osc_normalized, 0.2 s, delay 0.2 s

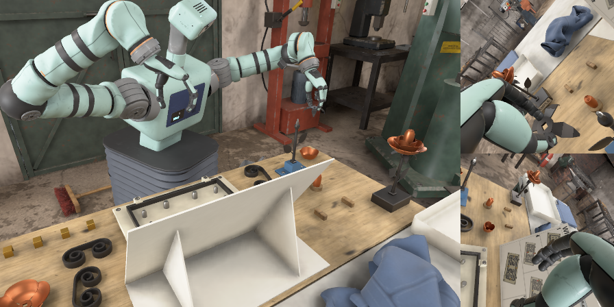R 400 -321 333, 0 0 -100, 91 42 0, 50, tips 13 8 104, 18 70 105, 4 70 105. L 568 133 234, 4 -1 -100, -91 42 -4, 10, tips 13 -24 104, 13 -56 105, 6 -36 58. Base. Camera 891 -830 576, -49 73 -47, 83 56 1

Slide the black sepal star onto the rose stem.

[0.000, 0.000, 0.000, 0.000, 0.000, 0.000, -0.23, 0.000, 0.000, 0.000, 0.000, 0.000, 0.000, 0.000, 0.000, 0.000, -0.018, -0.014, -0.003, 0.000, 0.000, 0.000, 1.00, 0.000, 0.000, 0.000, 0.000, 0.000, 0.000, 0.000, 0.000, 0.000, 0.000, 0.000, 0.000]
